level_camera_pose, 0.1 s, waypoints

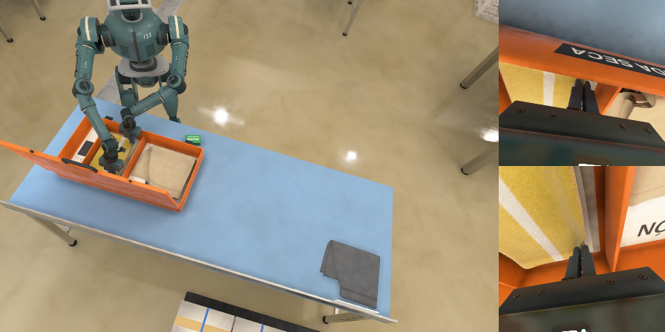R -520 1555 745, -10 93 -36, 97 0 -26, 4. L -457 1556 974, -4 99 -14, 97 0 -26, 4. Base. Camera 1599, 12 87 48, 99 -14 0
R370889436490593464597500474004 L386889494496599486597500474004 B500500500

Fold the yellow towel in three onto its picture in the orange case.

R370889436491593465597500475002 L386889493496599486597500475001
